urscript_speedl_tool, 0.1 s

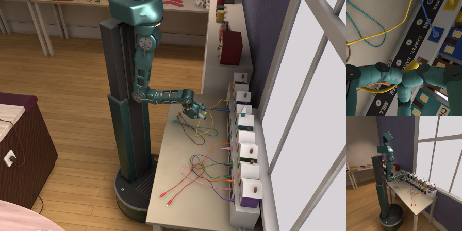R 203 1128 1243, 69 66 29, 71 -70 -10, 1, tips 0 -10 137, 5 3 134, -9 5 137. Base. Camera 1309, 1 67 74, 100 -2 0

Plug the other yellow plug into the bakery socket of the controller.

speedl(in_tool([-0.036, 0.019, 0.116, -0.49, -0.40, 1.18]), a=5)
rq_move(255)
set_thumb([0.000, 0.000, 0.000])
set_index([-0.010, -0.010, -0.010])
set_middle([0.020, -0.015, -0.015])
set_base([0.000, 0.000, 0.00])
